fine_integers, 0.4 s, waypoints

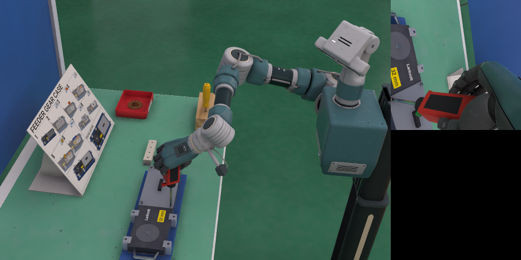R 553 162 228, 23 -48 -84, 88 48 -3, 36, tips 20 17 125, 22 68 126, 4 69 125, -12 69 121, -28 68 109. Base. Camera 399 1291 1236, 6 -79 -60, -99 -10 3
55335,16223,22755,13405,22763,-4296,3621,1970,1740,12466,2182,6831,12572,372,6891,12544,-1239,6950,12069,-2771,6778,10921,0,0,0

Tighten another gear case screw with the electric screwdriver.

55270,16256,23148,12526,23157,-3975,2096,1786,5041,11462,1974,4949,12000,389,5926,12204,-1230,6747,12048,-2674,6505,10921,54,26,6
